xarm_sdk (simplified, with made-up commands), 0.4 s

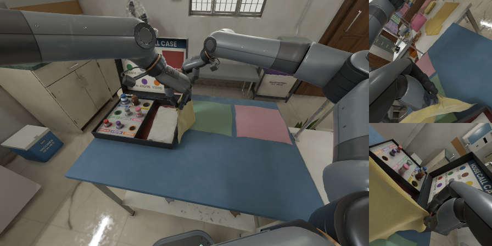R 693 -153 196, 21 -1 -98, 48 87 10, 0, tips 17 40 122, 24 55 125, 6 52 124, -14 43 56. L 502 -74 222, 18 -7 -98, 32 95 -1, 0, tips 16 -36 125, 24 -52 125, 6 -49 125, -14 -43 56. Base. Head -11 46. Camera 129 -16 518, 68 -14 -72, -20 -98 0
right.set_servo_cartesian([693.2, -153.3, 195.8, 174.3, 11.0, 150.2])
right.set_gripper_position(0)
right.move_thumb(17.3, 39.8, 122.3)
right.move_index(24.2, 54.9, 124.8)
right.move_middle(5.6, 51.9, 123.7)
right.move_ring(-13.6, 42.8, 56.3)
left.set_servo_cartesian([502.5, -74.5, 222.1, -179.4, 10.9, 161.4])
left.set_gripper_position(0)
left.move_thumb(15.9, -36.0, 124.6)
left.move_index(23.9, -51.7, 125.3)
left.move_middle(5.6, -49.0, 124.9)
left.move_ring(-13.5, -42.6, 56.4)
base.move(0.0, 0.0, 0.0)
head.move(-11.5, 45.8)

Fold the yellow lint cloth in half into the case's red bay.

right.set_servo_cartesian([706.2, -121.5, 194.0, 174.3, 11.2, 150.1])
right.move_thumb(18.6, 50.8, 117.9)
right.move_index(23.2, 46.5, 121.7)
right.move_middle(5.6, 46.1, 120.7)
right.move_ring(-13.3, 42.0, 57.0)
left.set_servo_cartesian([513.4, -42.0, 219.8, -179.5, 10.8, 161.3])
left.move_thumb(18.4, -56.9, 117.4)
left.move_index(22.9, -39.7, 121.3)
left.move_middle(5.6, -40.2, 120.6)
left.move_ring(-13.4, -42.5, 56.5)
